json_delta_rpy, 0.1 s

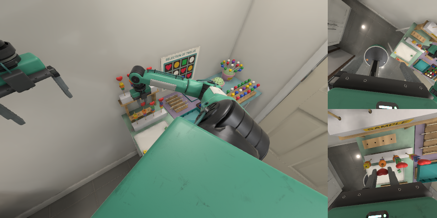R 525 -417 214, 0 0 -100, -36 -93 0, 32. L 498 -58 526, 0 0 -100, 0 -100 0, 110. Camera 103 -65 774, 39 -53 -75, -80 -59 0

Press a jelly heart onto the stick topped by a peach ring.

{"right": {"position": {"x": -0.3, "y": 0.0, "z": 0.2}, "grip": 0.25}}
